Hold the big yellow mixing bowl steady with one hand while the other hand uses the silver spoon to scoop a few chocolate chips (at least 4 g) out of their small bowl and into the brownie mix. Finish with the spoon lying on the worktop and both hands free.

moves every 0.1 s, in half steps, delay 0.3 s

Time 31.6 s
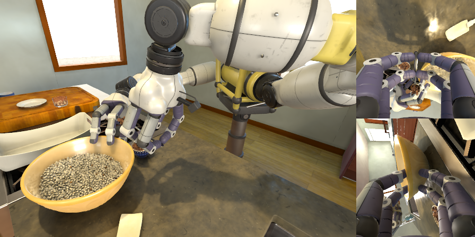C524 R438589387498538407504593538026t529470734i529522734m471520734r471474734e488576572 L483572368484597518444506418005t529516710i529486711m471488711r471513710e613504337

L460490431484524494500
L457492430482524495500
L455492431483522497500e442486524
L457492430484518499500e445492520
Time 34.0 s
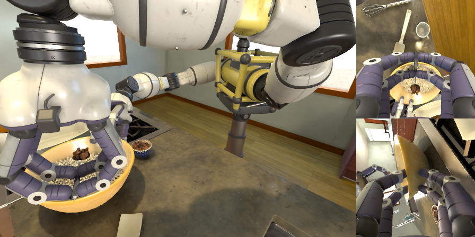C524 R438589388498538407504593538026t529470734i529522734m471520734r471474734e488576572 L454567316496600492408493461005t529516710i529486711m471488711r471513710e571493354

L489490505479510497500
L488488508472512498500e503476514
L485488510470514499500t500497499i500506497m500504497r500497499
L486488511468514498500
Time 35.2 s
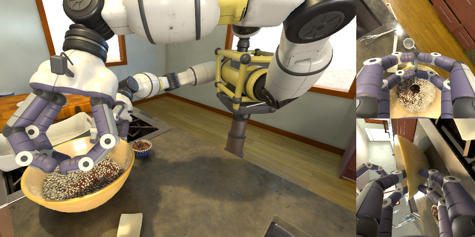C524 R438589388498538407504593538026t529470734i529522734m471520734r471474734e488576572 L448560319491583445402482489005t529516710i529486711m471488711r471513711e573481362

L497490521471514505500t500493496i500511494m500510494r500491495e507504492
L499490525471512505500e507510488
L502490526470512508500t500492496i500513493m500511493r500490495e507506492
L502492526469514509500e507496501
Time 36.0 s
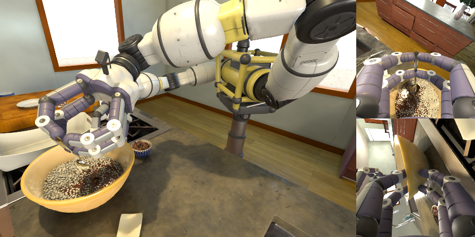C524 R438589387498538407504593538026t529470734i529522734m471520734r471474734e488576572 L445552328469546417406474521005t529516710i529486711m471488711r471513711e578481360

L508502516479508508500e498522483
L505500511483506506500t500489493i500517490m500516490r500485491
L502500508488504503500
L502500504
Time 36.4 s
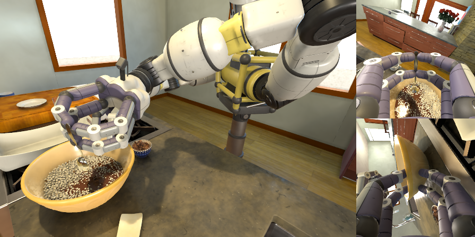C524 R438589388498538407504593538026t529470734i529522734m471520734r471474734e488576572 L446550334457525413411473536004t529516710i529486711m471488711r471513711e579483358

hold
hold
hold
hold
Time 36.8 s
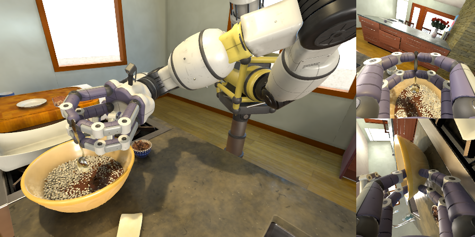C524 R438589387498538407504593538026t529470734i529522734m471520734r471474734e488576572 L447550336453516413413474542004t529516710i529486711m471488711r471513711e578484357

hold
L499498498
L500496496504498500500
L498492487512496497500
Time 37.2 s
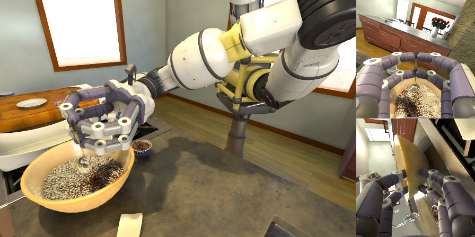C524 R438589387498538407504593538026t529470734i529522734m471520734r471474734e488576572 L447550335454516413413474541004t529516710i529486711m471488711r471513711e578484357

L498488481520494495500
L498484474528492493500
L499484471532490493500
L502484472535488494500
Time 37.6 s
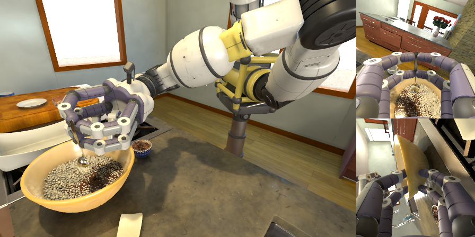C524 R438589387498538407504593538026t529470734i529522734m471520734r471474734e488576572 L447549334455520413412473539004t529516710i529486711m471488711r471513711e579484357

L507490477534488497500
Ri500495499r500508497 L513492480532486498500
L517494485533484499500
L520498490531482500500
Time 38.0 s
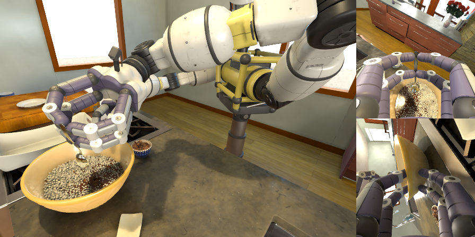C524 R438589388498538407504593538026t529470734i529522734m471520734r471474734e488576572 L447547329464541416408471525004t529516710i529486711m471488711r471513711e583484355

L527500496530480501500e501510493
L532504502528478502500e501510493
L535506508528476502500e502506495
L538506515526474503500e503504496
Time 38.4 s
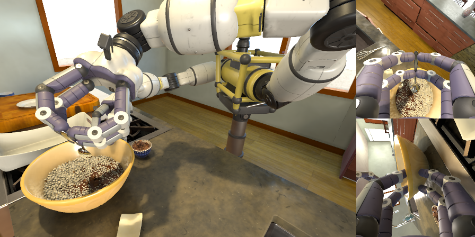C524 R438589388498538407504593538026t529470734i529522734m471520734r471474734e488576572 L451547326474562426406468506004t529516710i529486711m471488711r471513711e585485354

L542508522524472504500e505504496
L545512529521472503500
L548512535521470503500
L551514542521468503500
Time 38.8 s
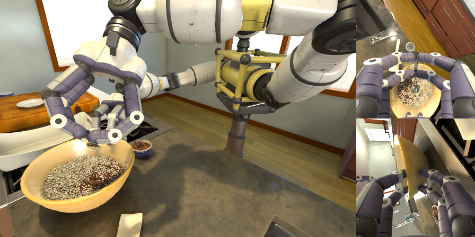C524 R438589387498538407504593538026t529470734i529522734m471520734r471474734e488576571 L459549328484576437407467483004t529516710i529486711m471488711r471513711e586487352

L553514545520466504500
L551516551517466503500
L549514556516466501500
L549514560515464499500e504478513
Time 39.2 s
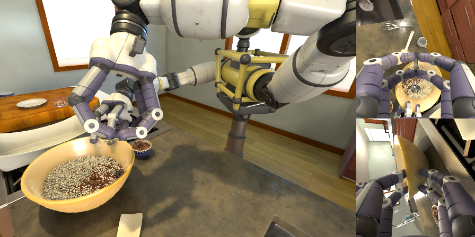C524 R438589388498538407504593538026t529470734i529522734m471520734r471475734e488576571 L469552336493585448415468459004t529516710i529486711m471488711r471513711e589487351

L549514565513464500500e504470518
L547512568513464498500
L542514568513464498500
L539516570512464497500
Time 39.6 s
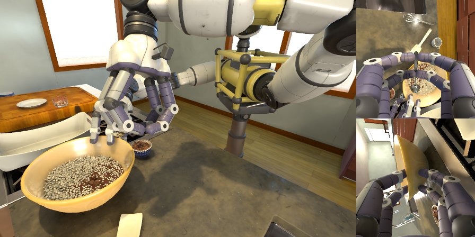C524 R438589387498538407504593538026t529470734i529522734m471520734r471474734e488576571 L481555348502590457429471436004t529516710i529486711m471488711r471513711e592486351

L537512571511464495500
L532510571511464495500e483488515
L529512573511462495500e482492513
L525512570512462492500
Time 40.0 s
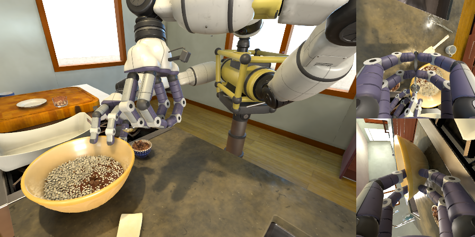C524 R438589387498538407504593538026t529470734i529521734m471520734r471474734e488576571 L491558363512593466449476417004t529516710i529486711m471488711r471513711e592481354

L522510572512464492500
L517510572512464492500
L514510566512464492500e477494513
L511510564514464491500e478500509
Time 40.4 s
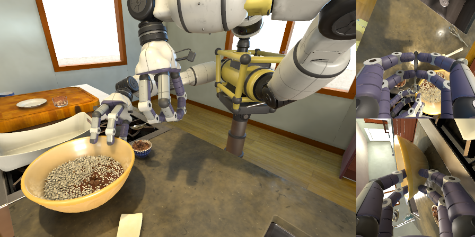C524 R438589387498538407504593538026t529470734i529521734m471520734r471475734e488576571 L497560379522595476473483405004t529516710i529486711m471488711r471513711e589478357

L507510561514466491500e479500508
L502508559515466490500e478502506
L501510557515466490500e479506503
L497510548515466490500
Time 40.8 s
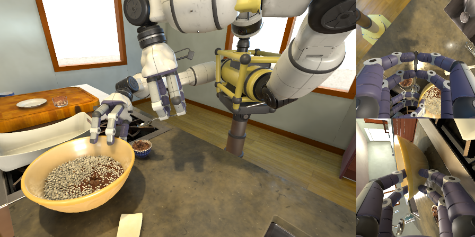C524 R438589387498538407504593538026t529470734i529521734m471520734r471475734e488576571 L501562395531595491498491400004t529516710i529486711m471488711r471513711e585476361

L494510547517466489500
L492508544520468490500
L491510540520468490500
L488510535520468490500
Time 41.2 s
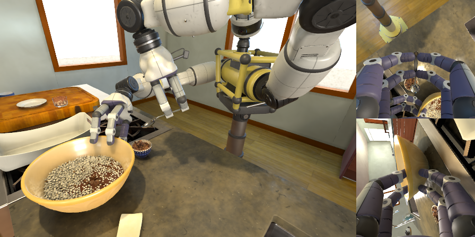C524 R438589388498538407504593538026t529470734i529521734m471520734r471475734e488576571 L502563408538592508523499403004t529516710i529486711m471488711r471513711e581476363

L486510531521470492500e498532474
L484512526523470493500
L485514519523470493500
L485514514524470495500
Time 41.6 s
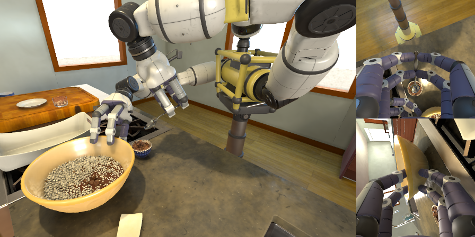C524 R438589388498538407504593538026t529470734i529522734m471520734r471475734e488576571 L500564418540587529545509411004t529516710i529486711m471488711r471513711e579478361

L486512511524472495500
L488512508522476496500
L489512505519480498500
L493508504513488498500
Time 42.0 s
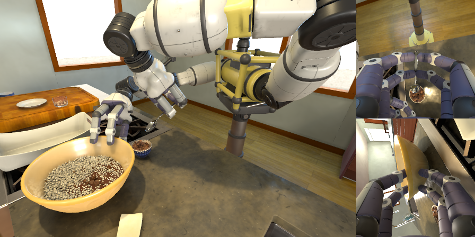C524 R438589388498538407504593538026t529470734i529522734m471520734r471475734e488576571 L496566424536578551564519425004t529516710i529486711m471488711r471513711e580486355

L496506502506494499500
hold
hold
hold
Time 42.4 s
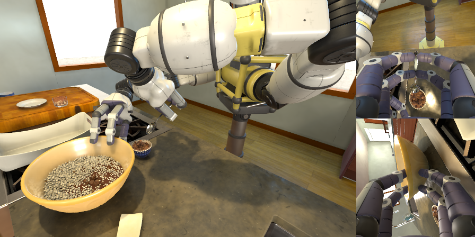C524 R438589387498538407504593538026t529470734i529522734m471520734r471475734e488576572 L493567426530569566574527438004t529516710i529486711m471488711r471513711e583492350

hold
L498504496502500499500
L497510490504500498500
L491520482508502494500
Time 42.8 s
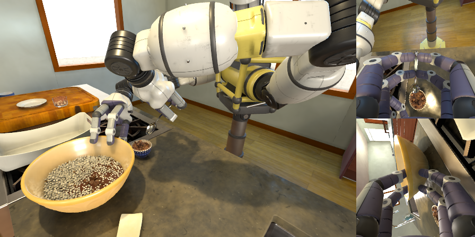C524 R438589387498538407504593538026t529470734i529521734m471520734r471475734e488576571 L493568426529569567574527439004t529516710i529486711m471488711r471513711e583493349

L486526476511504490500
L483528475511504490500e461534497
L487524477510504493500e466530499
L489520483505502496500e476518501
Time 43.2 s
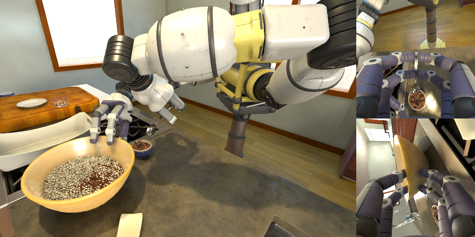C524 R438589388498538407504593538026t529470734i529522734m471520734r471475734e488576571 L492569424531566568575528440004t529516710i529486711m471488711r471513711e581495349

L488516490e483510502
L492514493500500500500e487506502
L494516492
L494516492
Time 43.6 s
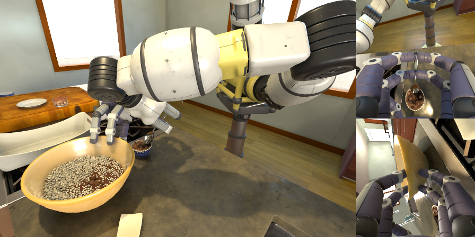C524 R438589387498538407504593538026t529470734i529521734m471520734r471475734e488576571 L489574419536559572575528440004t529516710i529486711m471488711r471513711e574501348

L493516495498500501500
L495516498496500502500
L495518498495498503500
L497520499493498504500
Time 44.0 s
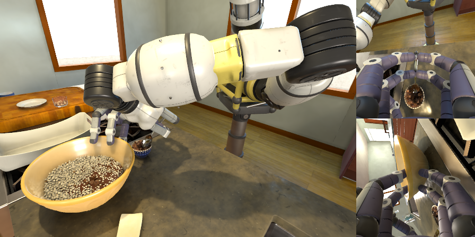C524 R438589387498538407504593538026t529470734i529521734m471520734r471475734e488576571 L488578418537559572575528440004t529516710i529486711m471488711r471513711e572502349

L498522501492498506500
L503522505485500510500
L507526510477502513500
L510526515472502516500
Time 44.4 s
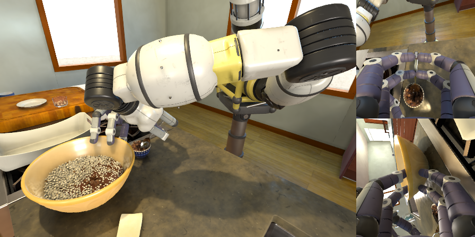C524 R438589388498538407504593538026t529470734i529522734m471520734r471475734e488576572 L487581417535562570574528439004t529516710i529486711m471488710r471513710e572502349

L510526515470502517500e529464508
L511524513469504515500i500516491m500515491r500486492
L508522512469504513500
L506522513470504512500
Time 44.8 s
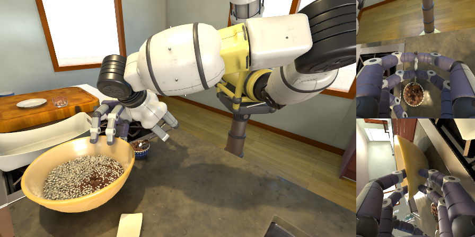C524 R438589388498538407504593538026t529470734i529521734m471520734r471475734e488576571 L487586419528576559571526434004t529516710i529486711m471488710r471513710e577496350

L507520510470506512500
L507520505469508515500
L507518505470508517500
L509516505472508516500e514456533
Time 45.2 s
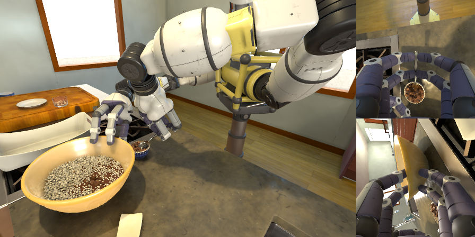C524 R438589388498538407504593538026t529470734i529522734m471520734r471475734e488576571 L488592421519590539566517427004t529516710i529486711m471488710r471513710e581486354

L507516501472508516500t500488491i500517490m500516490r500485491e512458534
L508514498474508515500e511462532
L508510498478508515500e512476516
L508508498480508514500e513492500
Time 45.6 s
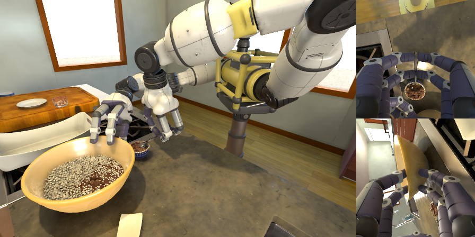C524 R438589388498538407504593538026t529470734i529522734m471520734r471475734e488576571 L490597421510598517560508420004t529516710i529486711m471488710r471513710e583475362

L505506497482508513500e512492503
L506504499486506513500e514490506
L507500501488504512500e516492501
Rr500507498 L506500499491502509500e512502492
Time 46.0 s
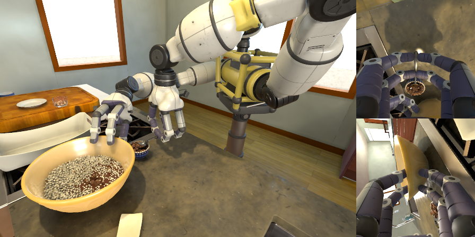C524 R438589388498538407504593538026t529470734i529522734m471520734r471475734e488576572 L491600419499600499555499416004t529516710i529486711m471488710r471513710e585470366

L503500501495502504500e505510487
Le501510488
L500500500500500500500
L500500500
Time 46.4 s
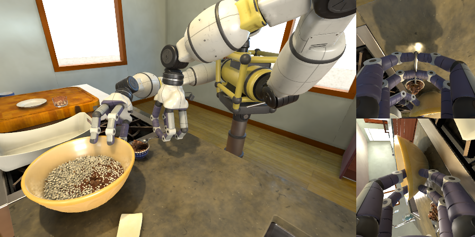C524 R438589388498538407504593538026t529470734i529522734m471520734r471475734e488576571 L492600419490599489552496415005t529516710i529486711m471488710r471513710e588468367

hold
hold
L499500498499500503500
L496500497500500504500
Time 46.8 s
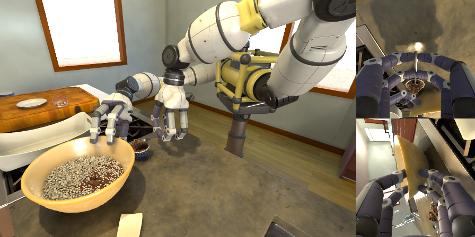C524 R438589388498538407504593538026t529470734i529522734m471520734r471475734e488576571 L492600419490599489552496414005t529516710i529486711m471488710r471513710e588469366

L498500496501502506500
L496498493500504509500
L497494490500506513500
L498490487501506515500
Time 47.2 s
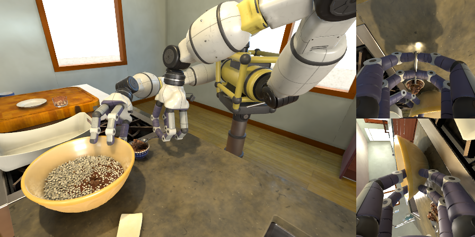C524 R438589388498538407504593538026t529470734i529522734m471520734r471475734e488576571 L491600418488599489552496414005t529516710i529486711m471488710r471513710e589469365

L499484485501510515500
L501478479502516513500
L505468473503520510500
L508460471501524506500
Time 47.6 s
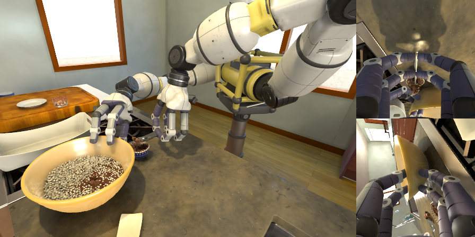C524 R438589388498538407504593538026t529470734i529522734m471520734r471475734e488576572 L490599417479597490548501412005t529516710i529486711m471488710r471513710e596471361

L509456469499528503500
L508456465501530502500e551562453
L507460459500530500500e544566454
L504466454498528501500
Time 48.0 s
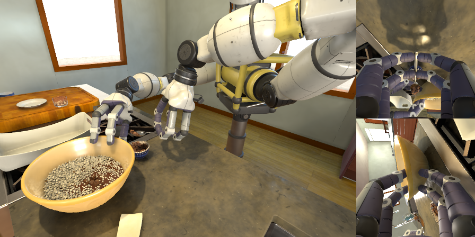C524 R438589388498538407504593538026t529470734i529522734m471520734r471475734e488576572 L491592411470595495534506406004t529516710i529486711m471488710r471513710e609480351

L500472453497530499500
L500476449499530498500
L496482446499528498500
L493482445497530499500
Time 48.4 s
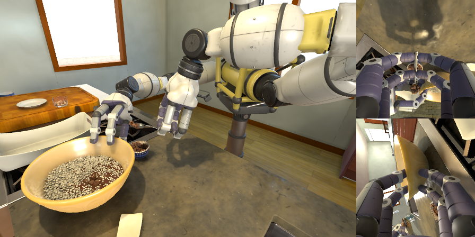C524 R438589388497538407504593538026t529470734i529522734m471520734r471475734e488576572 L492584403469595503511507401004t529516710i529486711m471488710r471513710e620495341

L491482444496530497500
L488482444496528497500
L483484442494528496500
L483486442494528496500
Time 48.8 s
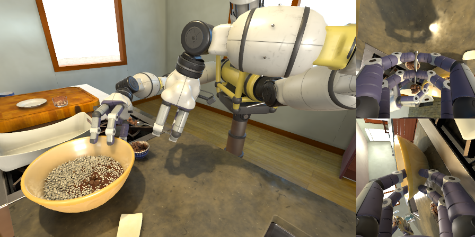C524 R438589387497538407504593538026t529470734i529522734m471520734r471475734e488576572 L492579393470595511487508401004t529516710i529486711m471488710r471513710e624507335

L478486442493530495500e473488504
L477486440493528495500
L472486438493528495500
L470486439491528495500
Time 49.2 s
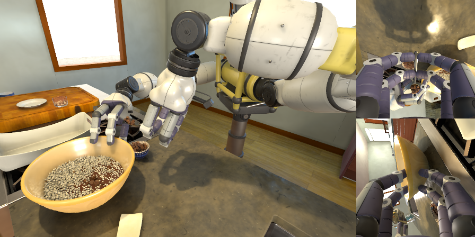C524 R438589387498538407504593538026t529470734i529522734m471520734r471475734e488576571 L489575380476596516465507407004t529516710i529486711m471488710r471513710e622510334

L467486436488528495500t500489493i500518490r500485492
L463486433487528495500
L461488434487526495500
L459490433485524496500
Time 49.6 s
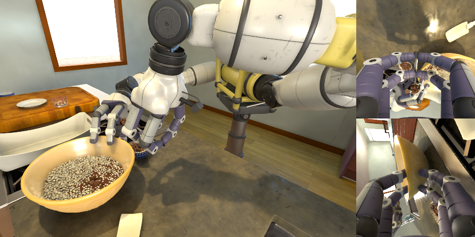C524 R438589387498538407504593538026t529470734i529522734m471520734r471475734e488576571 L484573367483597518445506417004t529516710i529486711m471488710r471513710e614505336

L456490432485524496500
L453490432483524497500e437478526
L452490430480522496500e434480528
L450490429478522495500e433478532
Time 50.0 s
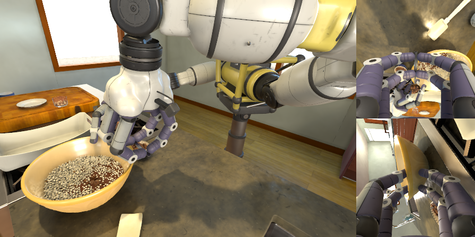C524 R438589387498538407504593538026t529470734i529522734m471520734r471475734e488576572 L476570352491599514428503430004t529516710i529486711m471488711r471512710e602498341

L449486431474522497500
L451486437471520496500
L457484443470518497500
L458484451468518498500
